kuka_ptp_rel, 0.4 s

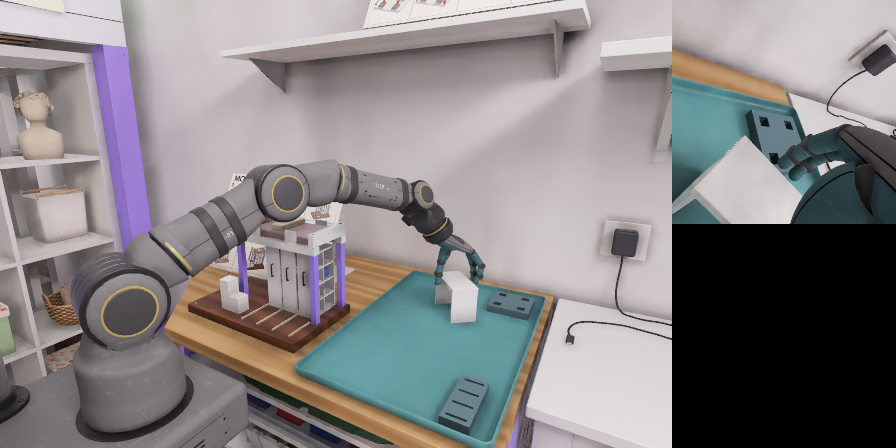R joints 17 58 -7 47 -17 43 40, 651 -265 85, 0 0 -100, 65 -76 0, 71, tips 12 -3 105, 20 81 105, 6 81 105. Torso joints 490. Base. Camera -193 -509 438, 80 54 -26, 55 -83 -2

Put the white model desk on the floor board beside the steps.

GRIP(61.1)
SET_thumb({thumb_x 0.0, thumb_y 4.4, thumb_z 0.1})
SET_index({index_x -0.3, index_y -6.6, index_z -0.2})
SET_middle({middle_x 0.0, middle_y -6.1, middle_z 0.0})
